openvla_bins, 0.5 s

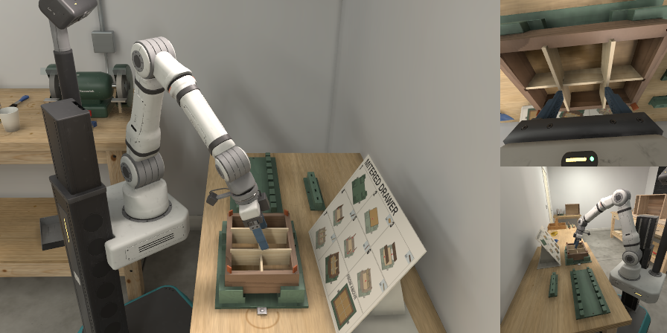R 34 178 1262, 34 82 46, -2 -48 87, 80. Camera 1717, 1 -88 -48

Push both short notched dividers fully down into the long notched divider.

128 136 133 128 128 128 185
